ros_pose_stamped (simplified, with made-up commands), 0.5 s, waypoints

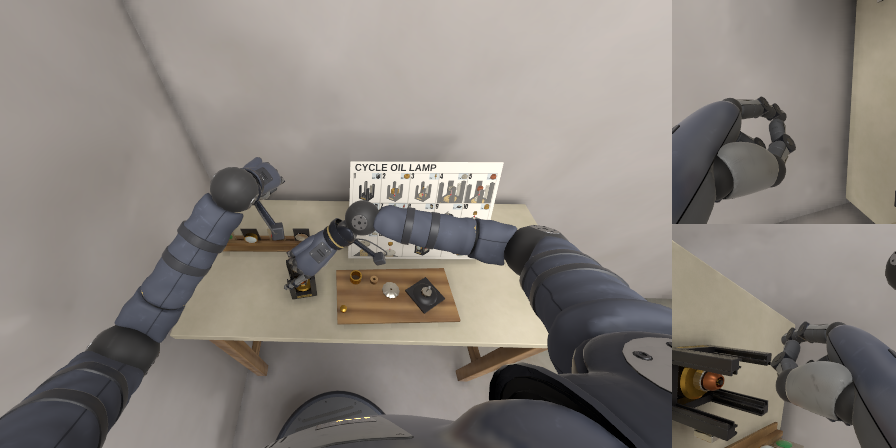R 472 -3 134, 50 39 -77, -66 75 -6, 0, tips 33 81 93, 29 110 122, 5 39 68, -10 36 63, -22 36 58. L 619 69 262, 51 43 -75, -64 77 0, 0, tips 32 -78 95, 28 -109 121, 5 -40 64, -10 -38 59, -22 -37 55. Camera 124 -17 708, 61 -14 -78, -22 -97 0
right_pose: {position: {x: 0.4715, y: -0.0034, z: 0.1340}, orientation: {x: -0.343, y: 0.876, z: 0.095, w: 0.325}}
right_gripper: {position: 0.0000}
right_thumb: {thumb_x: 0.0331, thumb_y: 0.0806, thumb_z: 0.0930}
right_index: {index_x: 0.0289, index_y: 0.1104, index_z: 0.1215}
right_middle: {middle_x: 0.0054, middle_y: 0.0390, middle_z: 0.0675}
right_ring: {ring_x: -0.0102, ring_y: 0.0364, ring_z: 0.0625}
right_little: {little_x: -0.0218, little_y: 0.0362, little_z: 0.0584}
left_pose: {position: {x: 0.6193, y: 0.0693, z: 0.2621}, orientation: {x: -0.318, y: 0.878, z: 0.121, w: 0.336}}
left_gripper: {position: 0.0000}
left_thumb: {thumb_x: 0.0324, thumb_y: -0.0782, thumb_z: 0.0946}
left_index: {index_x: 0.0285, index_y: -0.1095, index_z: 0.1214}
left_middle: {middle_x: 0.0052, middle_y: -0.0400, middle_z: 0.0643}
left_ring: {ring_x: -0.0100, ring_y: -0.0380, ring_z: 0.0589}
left_little: {little_x: -0.0219, little_y: -0.0375, little_z: 0.0547}

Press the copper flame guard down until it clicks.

right_pose: {position: {x: 0.4719, y: -0.0240, z: 0.1290}, orientation: {x: -0.280, y: 0.917, z: 0.099, w: 0.266}}
right_thumb: {thumb_x: 0.0326, thumb_y: 0.0783, thumb_z: 0.0941}
right_index: {index_x: 0.0287, index_y: 0.1109, index_z: 0.1213}
right_middle: {middle_x: 0.0054, middle_y: 0.0400, middle_z: 0.0639}
right_ring: {ring_x: -0.0101, ring_y: 0.0367, ring_z: 0.0594}
right_little: {little_x: -0.0218, little_y: 0.0382, little_z: 0.0554}
left_pose: {position: {x: 0.5875, y: 0.0869, z: 0.2521}, orientation: {x: -0.332, y: 0.877, z: 0.149, w: 0.313}}
left_thumb: {thumb_x: 0.0328, thumb_y: -0.0782, thumb_z: 0.0943}
left_index: {index_x: 0.0285, index_y: -0.1096, index_z: 0.1213}
left_middle: {middle_x: 0.0051, middle_y: -0.0401, middle_z: 0.0647}
left_ring: {ring_x: -0.0101, ring_y: -0.0374, ring_z: 0.0590}
left_little: {little_x: -0.0221, little_y: -0.0369, little_z: 0.0547}
